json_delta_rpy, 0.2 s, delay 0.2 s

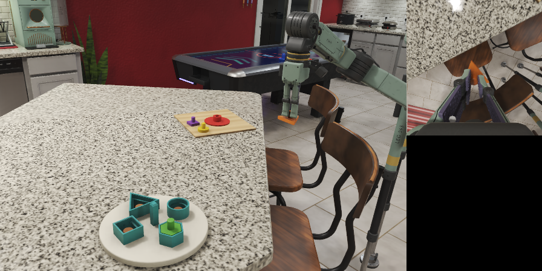R 668 -378 185, 0 0 -100, -100 -5 0, 14. Base. Camera 1633 7 514, -74 -55 -38, -60 80 2

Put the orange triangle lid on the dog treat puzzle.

{"arm": {"grip": 0.07}, "base": {"forward": 58.5, "left": 33.4, "turn_left": -2.6}}
